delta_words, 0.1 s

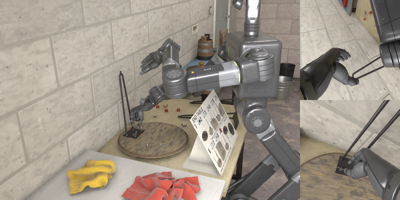R -105 734 1480, -15 98 -14, -80 -4 59, 7, tips 19 32 125, 15 66 125, 6 43 75, -10 40 66, -21 39 59. L -52 445 1520, -82 57 2, -14 -16 -98, 81, tips 15 2 124, 21 -95 125, 4 -94 125, -12 -95 122, -28 -96 107. Base. Camera 818, -2 37 93, 100 4 0

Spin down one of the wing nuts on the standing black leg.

R right 0 open 13t548540476i504562486m497554551r496527548l497507528 L right 0 close 1t500500500i500499500m500501500r500500500l500500500 B500500500
